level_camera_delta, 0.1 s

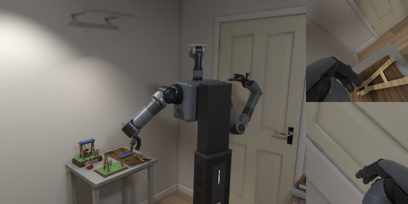R 642 175 2019, -78 -3 63, 62 -20 76, 96, tips 17 -13 122, 29 106 123, 6 107 125, -18 107 121. L -142 692 1797, -18 98 -8, -58 -17 -80, 47, tips 16 -15 124, 26 -78 125, 6 -78 125, -13 -40 67. Base. Camera 776, 0 18 98, 100 0 0

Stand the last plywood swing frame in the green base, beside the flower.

R500500500 L512504515499510485501t500500500i501500500m500500500r500500500
